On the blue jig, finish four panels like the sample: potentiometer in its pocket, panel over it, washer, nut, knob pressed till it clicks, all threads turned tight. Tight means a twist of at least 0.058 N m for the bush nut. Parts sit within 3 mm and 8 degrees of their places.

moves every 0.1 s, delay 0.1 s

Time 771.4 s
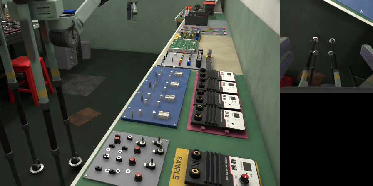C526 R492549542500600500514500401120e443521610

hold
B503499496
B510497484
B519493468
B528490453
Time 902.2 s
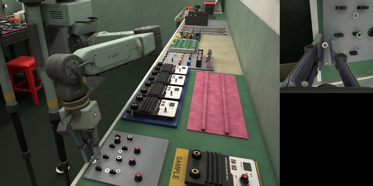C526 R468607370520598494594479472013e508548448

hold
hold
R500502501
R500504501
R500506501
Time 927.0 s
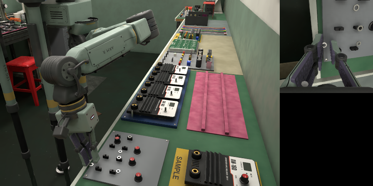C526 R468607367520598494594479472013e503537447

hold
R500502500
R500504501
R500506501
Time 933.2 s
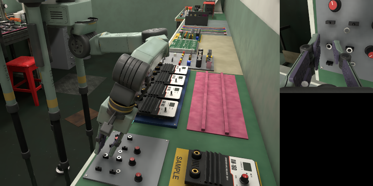C526 R477602374470595510590532470024e514551456

R499471499498521496500
R498476499497533494500
R499485499495542493500
R500491499494547493500
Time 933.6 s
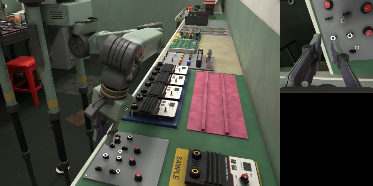C526 R477593373483597515572523434019e509546451

R500497499492547494500
R499501498491548495500
R499506498491547497500
R499511498491544499500
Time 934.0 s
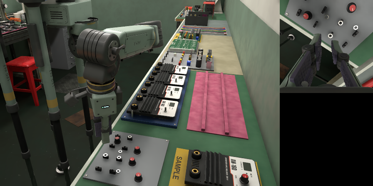C526 R476593373499600509514509401019e509545451

R499518498492537500500
R499522499494528501500
R500520499497516501500
R500514499
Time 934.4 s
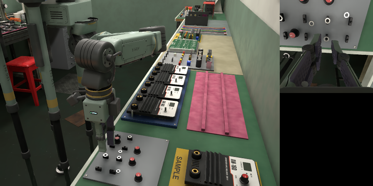C526 R476601372500600501473501404019e513551454

R499507500500501500500
hold
R500500500
hold
R500502500
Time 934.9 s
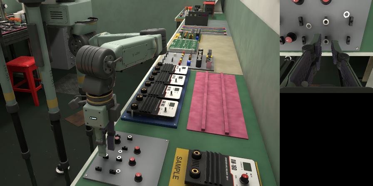C526 R476603372500600500472501404019e513552454

R500506501
R500510501
R501510501
R501507500
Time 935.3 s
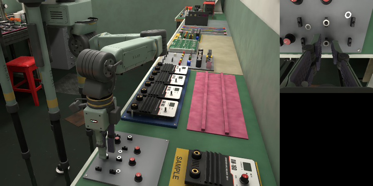C526 R476606372500600501472501404019e513553454

R500503500
R500501500499500500500
hold
R500500500500500500490
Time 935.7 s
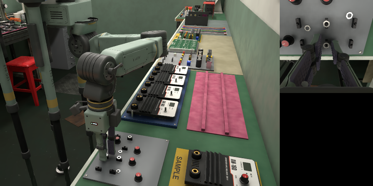C526 R476607372500600500472500404019e514554455

hold
hold
hold
R500500500500500500497
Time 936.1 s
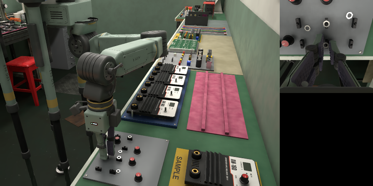C526 R476607372500600500472500404010e513554454

hold
hold
R501485501
R502470504
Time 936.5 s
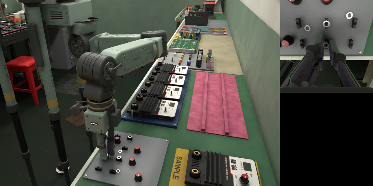C526 R476605373500600500472500404009e513553454

R506464512
R511469522
R517481534
R522491543
